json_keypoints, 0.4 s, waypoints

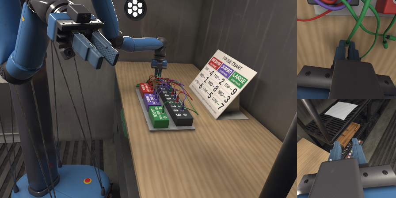R 524 -352 454, 89 -28 -37, -30 -95 0, 27. L 314 583 58, 3 -5 -100, -90 -43 -1, 10. Base. Camera 752 -704 581, -32 84 -44, 91 40 10
{"right": {"points": [417.0, -319.0, 497.8, 530.6, -329.9, 453.7, 516.6, -374.9, 453.9]}, "left": {"points": [310.2, 588.1, 178.2, 299.9, 575.9, 58.3, 327.3, 589.1, 58.5]}, "base": [0.0, 0.0, 0.000]}

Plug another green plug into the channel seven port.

{"right": {"points": [416.8, -319.5, 497.7, 530.4, -330.4, 453.6, 516.4, -375.3, 453.8]}, "left": {"points": [320.5, 565.7, 252.7, 315.6, 563.7, 132.4, 331.8, 576.2, 133.2]}, "base": [0.1, -0.1, 0.000]}
